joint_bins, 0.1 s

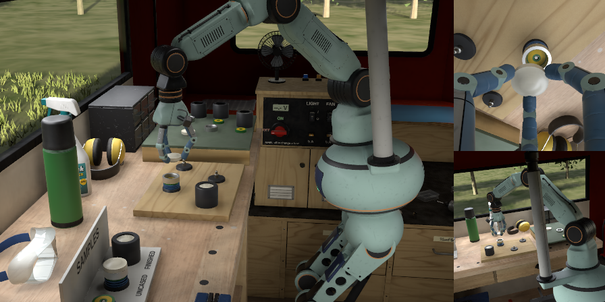R joints -36 36 75 -6 64 30, 472 338 118, -1 -1 -100, 99 14 -1, 40, tips 0 -28 146, 25 14 146, -23 14 147. Torso joints 275. Base. Camera 184 1693 609, 10 -94 -33, -99 -11 0

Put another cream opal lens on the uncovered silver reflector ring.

128 131 126 128 127 129 44 128 128 128 128 128 128 128 128 128 128 128 128 128
